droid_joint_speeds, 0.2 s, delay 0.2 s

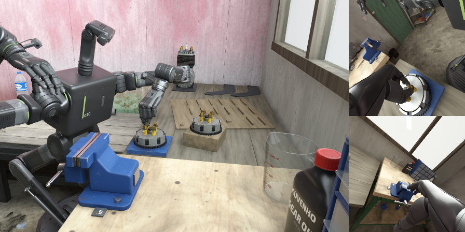R joints 164 90 -76 126 -80 103 -144, 329 -377 303, 35 0 -94, 94 1 35, 96, tips 15 -12 123, 21 106 124, 4 106 125, -13 107 122, -28 104 102. L joints 113 35 -78 112 112 -67 -16, 415 7 104, 0 0 -100, 7 100 0, 0, tips 19 -36 124, 16 -57 125, 7 -45 63, -10 -43 56, -22 -42 51. Torso joints 125. Base. Camera 1056 -906 541, -46 82 -34, 87 50 2

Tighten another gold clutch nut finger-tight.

[0.01, -0.01, 0.01, -0.01, 0.00, 0.01, 0.00, 0.00, 0.000, 0.000, 0.000, 0.000, 0.000, 0.000, 0.000, 0.000, 0.000, 0.000, 0.000, 0.000, 0.000, 0.000, 0.000, 0.05, -0.03, -0.06, -0.09, 0.17, -0.02, -0.29, 1.00, 0.000, 0.000, 0.000, 0.000, 0.000, 0.000, 0.000, 0.000, 0.000, 0.000, 0.000, 0.000, 0.000, 0.000, 0.000, -0.002, 0.000, 0.000, 0.00]
